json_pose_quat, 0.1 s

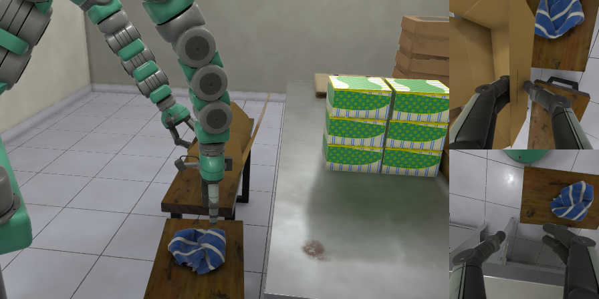R 536 -294 774, 1 1 -100, 39 92 1, 61, tips 0 -40 146, 12 38 147, -12 38 147. L 686 91 771, 43 -33 -84, -66 52 -54, 0, tips 0 6 145, 12 -10 147, -12 -10 147. Camera 87 -1112 1305, 47 80 -38, 86 -50 2
{"right": {"position": [0.536, -0.294, 0.774], "rotation": [0.002, 0.201, 0.979, 0.005], "gripper": 0.061, "thumb": [0.000, -0.040, 0.146], "index": [0.012, 0.038, 0.147], "middle": [-0.012, 0.038, 0.147]}, "left": {"position": [0.686, 0.091, 0.771], "rotation": [0.125, -0.417, 0.864, -0.253], "gripper": 0.000, "thumb": [0.000, 0.006, 0.145], "index": [0.012, -0.010, 0.147], "middle": [-0.012, -0.010, 0.147]}}

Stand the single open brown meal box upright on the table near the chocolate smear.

{"right": {"position": [0.518, -0.348, 0.790], "rotation": [-0.001, 0.202, 0.979, 0.001]}, "left": {"position": [0.665, 0.046, 0.799], "rotation": [0.123, -0.417, 0.864, -0.254], "thumb": [0.000, -0.002, 0.142], "index": [0.012, -0.003, 0.144], "middle": [-0.012, -0.003, 0.144]}}
